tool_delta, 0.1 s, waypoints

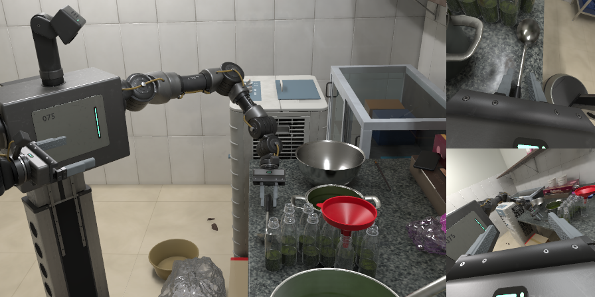R -361 453 984, 68 7 73, 72 17 -68, 110. L 128 848 1368, -7 69 -72, -99 0 10, 31. Camera 1728, -1 42 91, 100 3 0

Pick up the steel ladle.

R500500500 L481500528500500500500
